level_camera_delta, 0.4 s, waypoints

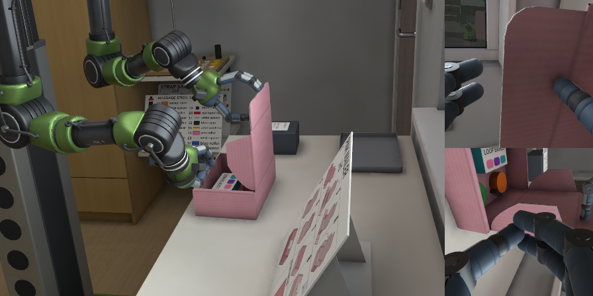R -75 485 1144, 35 38 86, 10 -92 37, 0, tips 0 -4 144, 12 4 147, -12 5 146. L 43 386 1287, 92 29 -27, -27 96 8, 62, tips 0 40 146, 12 -39 147, -12 -39 147. Base. Camera 1390, -3 36 93, 100 8 0

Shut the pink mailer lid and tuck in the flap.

R635545521511472509500t500502500i500497498m500499499 L502501499500500500501t500500500i500500500m500500500 B500500500
